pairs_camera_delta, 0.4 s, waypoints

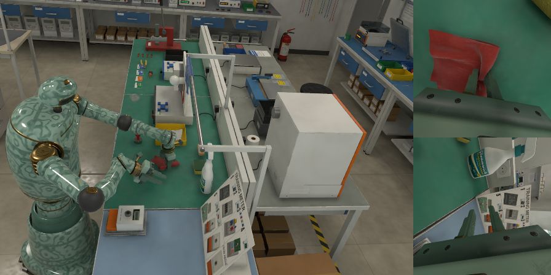R -213 200 1642, 81 41 42, 58 -69 -44, 30. L -218 159 1964, -7 76 65, 45 60 -66, 19. Base. Camera 2107, 9 -81 -58

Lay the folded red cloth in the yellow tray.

R: position x=+0 y=+0 z=+0 | L: position x=+0 y=+2 z=+1 rotation rx=-0.6 ry=+0.1 rz=-0.3 grip=-7 | base forward=+0 left=+0 turn_left=+0.0
